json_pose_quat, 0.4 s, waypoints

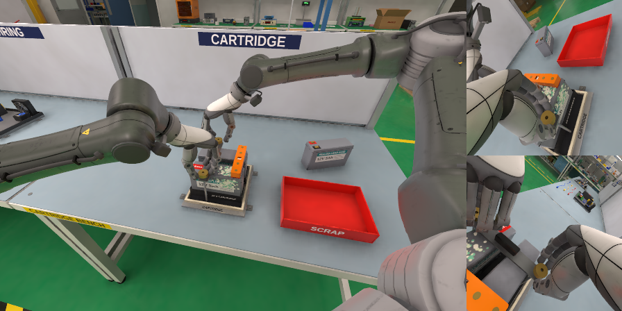R 629 -202 130, 0 0 -100, 44 90 0, 26, tips 15 30 134, 25 73 135, 6 71 135, -11 71 131. L 501 -111 130, 0 1 -100, -23 97 1, 26, tips 15 -28 135, 25 -69 135, 7 -71 135, -11 -71 131. Base. Head -24 39. Camera 134 -35 484, 71 -31 -63, -40 -92 0
{"right": {"position": [0.629, -0.202, 0.130], "rotation": [0.001, 0.228, 0.974, 0.001], "gripper": 0.026, "thumb": [0.015, 0.030, 0.134], "index": [0.025, 0.073, 0.135], "middle": [0.006, 0.071, 0.135], "ring": [-0.011, 0.071, 0.131]}, "left": {"position": [0.501, -0.111, 0.130], "rotation": [0.002, -0.117, 0.993, 0.003], "gripper": 0.026, "thumb": [0.015, -0.028, 0.135], "index": [0.025, -0.069, 0.135], "middle": [0.007, -0.071, 0.135], "ring": [-0.011, -0.071, 0.131]}, "base": [0.000, 0.000, 0.000], "head": [-0.411, 0.681]}

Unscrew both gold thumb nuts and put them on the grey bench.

{"right": {"position": [0.632, -0.199, 0.130], "rotation": [0.000, 0.226, 0.974, 0.001], "gripper": 0.020, "thumb": [0.016, 0.036, 0.134], "index": [0.025, 0.072, 0.135], "middle": [0.006, 0.069, 0.135], "ring": [-0.011, 0.066, 0.131]}, "left": {"position": [0.501, -0.107, 0.130], "rotation": [0.001, -0.121, 0.993, 0.003], "gripper": 0.019, "thumb": [0.016, -0.034, 0.133], "index": [0.025, -0.066, 0.135], "middle": [0.007, -0.068, 0.135], "ring": [-0.011, -0.064, 0.131]}, "base": [0.000, 0.000, -0.001], "head": [-0.409, 0.681]}
